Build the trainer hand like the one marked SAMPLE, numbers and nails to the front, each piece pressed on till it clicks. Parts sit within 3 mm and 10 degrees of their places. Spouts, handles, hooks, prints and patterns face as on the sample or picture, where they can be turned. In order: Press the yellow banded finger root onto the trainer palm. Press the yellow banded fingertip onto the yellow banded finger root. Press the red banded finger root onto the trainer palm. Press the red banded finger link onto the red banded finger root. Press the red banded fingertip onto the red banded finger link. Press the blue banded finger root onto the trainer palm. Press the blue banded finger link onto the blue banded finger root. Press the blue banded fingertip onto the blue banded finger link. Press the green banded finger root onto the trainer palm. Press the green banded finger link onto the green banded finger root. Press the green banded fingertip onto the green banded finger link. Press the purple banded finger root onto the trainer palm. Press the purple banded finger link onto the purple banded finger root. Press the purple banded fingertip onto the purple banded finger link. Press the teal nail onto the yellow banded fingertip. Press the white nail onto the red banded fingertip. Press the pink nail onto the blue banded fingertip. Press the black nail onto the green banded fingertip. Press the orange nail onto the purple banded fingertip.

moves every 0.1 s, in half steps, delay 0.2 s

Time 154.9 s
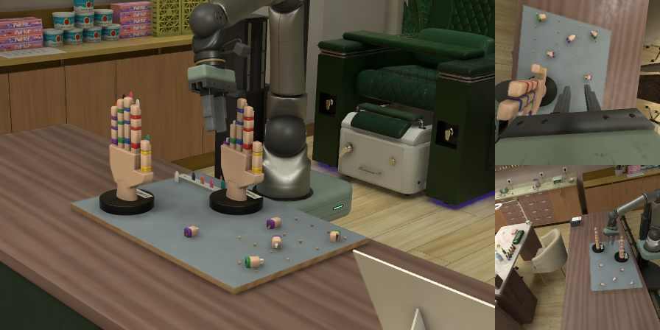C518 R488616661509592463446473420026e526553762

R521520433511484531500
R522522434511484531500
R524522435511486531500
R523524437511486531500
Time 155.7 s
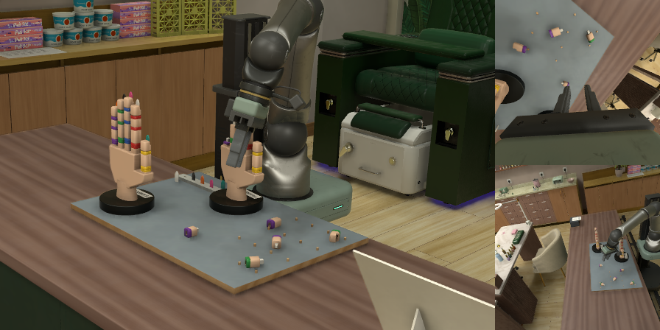C518 R498626631470593478481472406026e535563732

R525538444511484531500
R523542447511484531500
R520548450513486532500
R518554456514486531500
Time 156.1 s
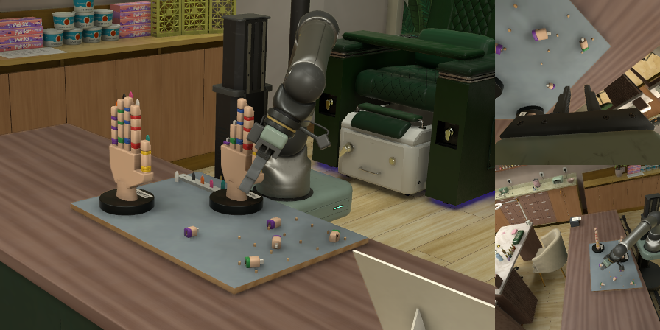C518 R503634618451585482498478402026e543573718

R515558464513486530500
R509560474514488528500
R508560483513488525500
R503548490510492517500
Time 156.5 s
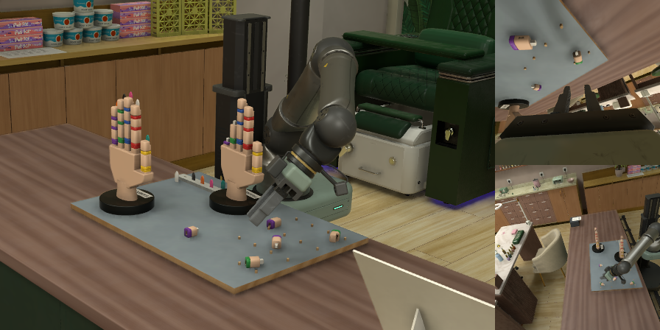C518 R507645608434573484513490401026e552586706

R501534496506496509500
R497518500
R499508502
hold
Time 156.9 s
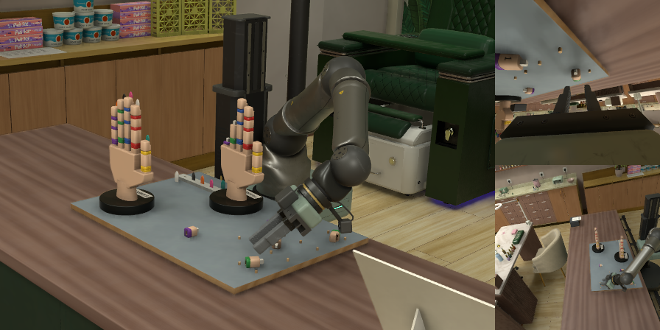C518 R508656605425565485519500402026e557594701

hold
hold
R501510498499500502500
R503522500499498502500
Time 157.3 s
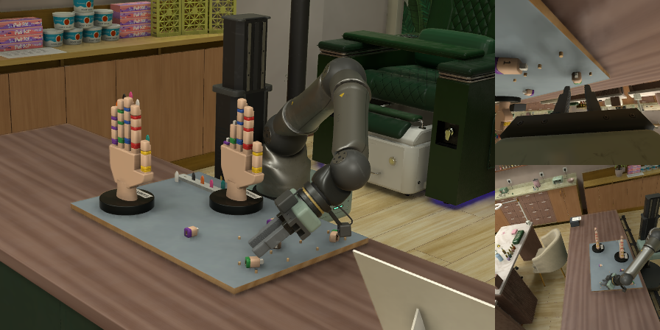C518 R508657606425565485520500402026e557594701

R502528501
R499524502
R501516498
hold
